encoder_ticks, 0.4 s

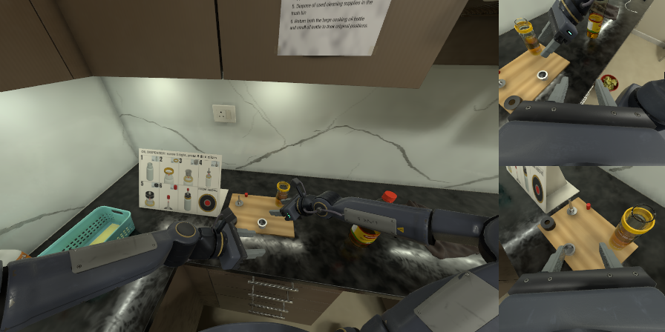R joints 51 29 61 118 137 -16 -12, 501 -140 141, 54 49 -68, 68 -74 1, 66. L joints -13 1 16 136 61 20 84, 316 -32 210, 29 -76 -58, -93 -37 2, 52. Torso joints 510. Base. Camera 58 -4 679, 80 -3 -59, -4 -100 0
2631,2378,2741,3390,3605,1864,1912,66,1896,2062,2229,3598,2737,2281,3005,52,510,0,0,2048

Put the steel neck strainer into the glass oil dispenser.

2339,2356,2394,3474,3622,2126,1949,66,1895,2062,2229,3599,2740,2280,3002,52,510,0,0,2048
